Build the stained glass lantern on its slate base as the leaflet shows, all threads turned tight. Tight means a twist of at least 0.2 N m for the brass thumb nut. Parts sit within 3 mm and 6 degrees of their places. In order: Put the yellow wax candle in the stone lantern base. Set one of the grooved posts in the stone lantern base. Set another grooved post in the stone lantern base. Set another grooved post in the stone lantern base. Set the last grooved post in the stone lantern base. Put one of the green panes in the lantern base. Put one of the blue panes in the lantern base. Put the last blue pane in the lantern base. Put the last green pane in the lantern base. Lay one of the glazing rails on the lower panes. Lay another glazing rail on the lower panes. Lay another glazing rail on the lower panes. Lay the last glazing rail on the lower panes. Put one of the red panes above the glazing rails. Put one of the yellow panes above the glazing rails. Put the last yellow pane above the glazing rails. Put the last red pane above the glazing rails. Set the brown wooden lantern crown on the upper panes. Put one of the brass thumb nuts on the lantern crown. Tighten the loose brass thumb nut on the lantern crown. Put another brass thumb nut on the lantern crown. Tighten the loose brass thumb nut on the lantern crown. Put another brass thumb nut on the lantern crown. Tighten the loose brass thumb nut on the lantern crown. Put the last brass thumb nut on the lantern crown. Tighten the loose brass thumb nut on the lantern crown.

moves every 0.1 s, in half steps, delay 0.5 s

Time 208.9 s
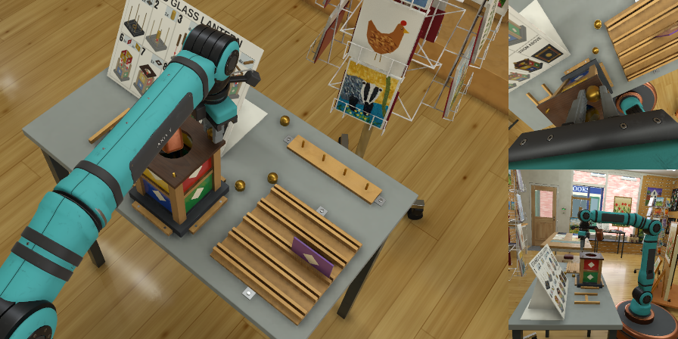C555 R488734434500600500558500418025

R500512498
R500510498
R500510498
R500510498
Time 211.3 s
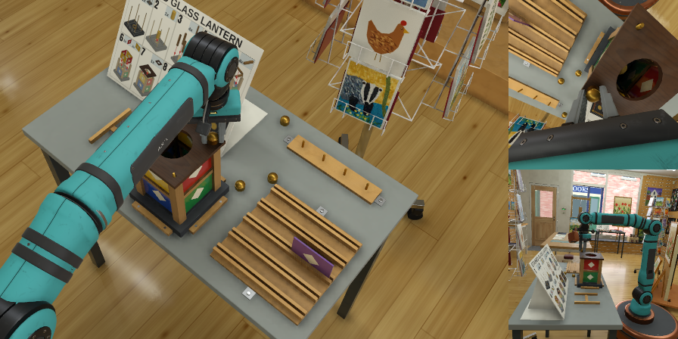C555 R488737434500600500401500511025

R500498498500628498500
R500498498500628500500
R500498498500628500500
R500498498500628500500
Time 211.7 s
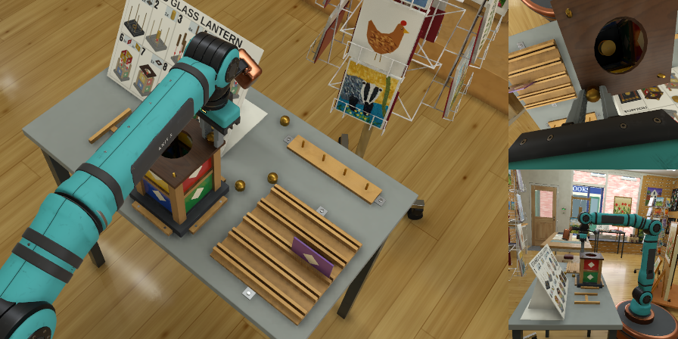C555 R488738434499600500441500580025

R500498498498628500500
R500496498498630500500
R500496498498630500500
R500496498500628500500
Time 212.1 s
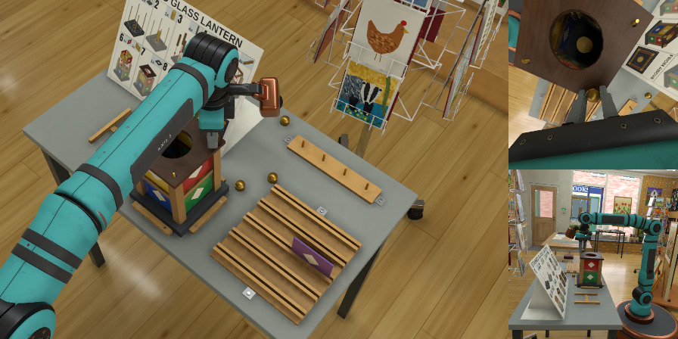C555 R488738434500600501518499598025

R500496498500628500500
R500496498500626500500
R500496498500596500500
R500496498500552500510
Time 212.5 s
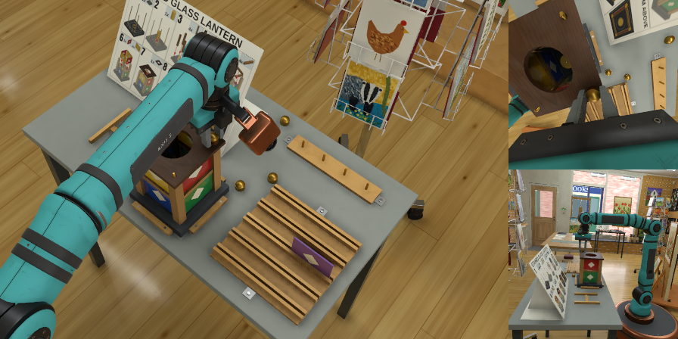C555 R488738434500600500585500553025

R500496498500516500508
hold
hold
hold
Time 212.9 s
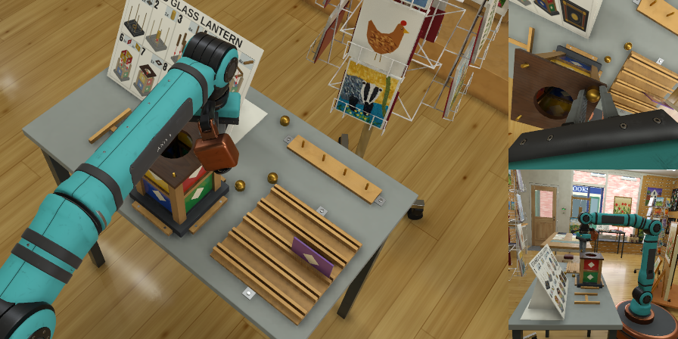C555 R488738434500600500598500479025

hold
R499498496500454500500
R500498498500410500500
R500498498500378500500
R498498499500372500500
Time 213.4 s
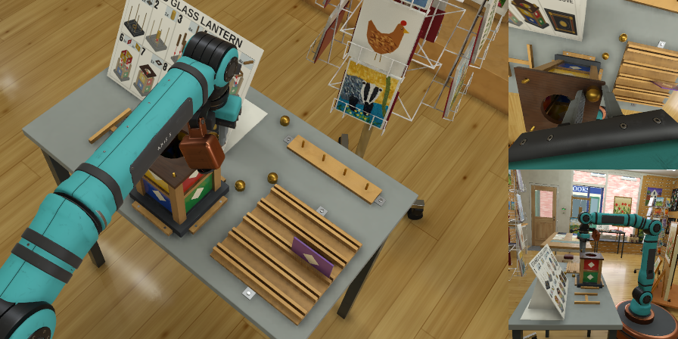C555 R488737434500600500596500472033

R498498499500372500500
R500498498500372500500
R500498498500372500500
R500498498502372500500
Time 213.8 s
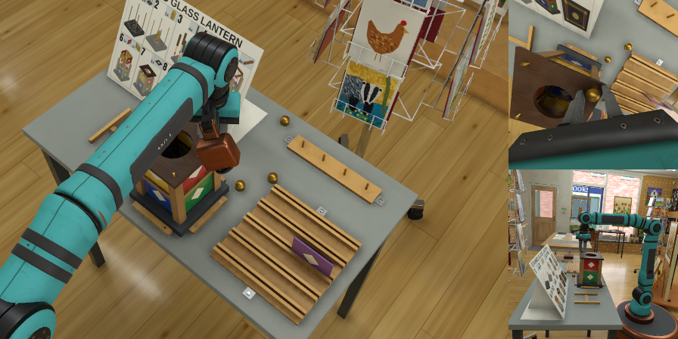C555 R488737434500600500599500517033

R499498496502372500500
R499498496502374500500
R500498498500374500500
R500496498500374500500
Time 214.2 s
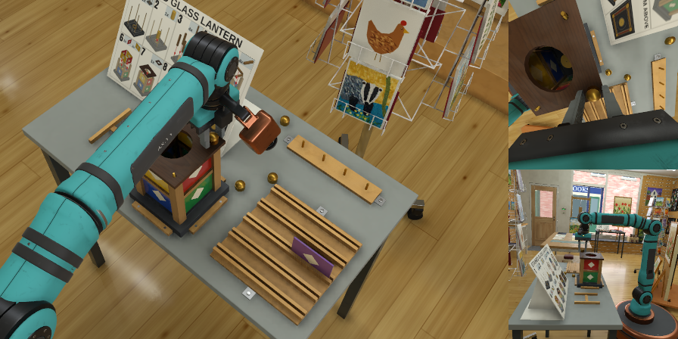C555 R488737434500600499555501583033

R500496498502372500500
R500498498502372500500
R500498498502372500500
R500498498500372500500
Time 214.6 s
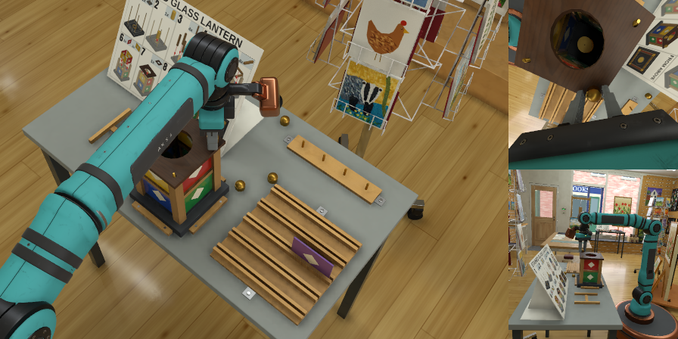C555 R488738434500600500477500597033

R500498498500372500500
R500498498500374500500
R500498498500374502500
R500498498500374502500
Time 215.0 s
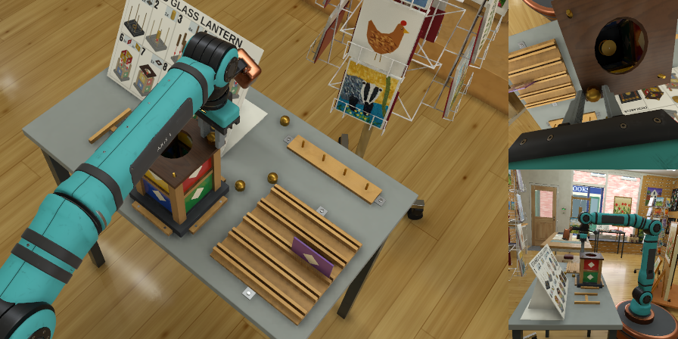C555 R488737434500600500413500550033

R500498498500372500500
R500498498500372500500
R499496496500372500500
R500496498498374500500
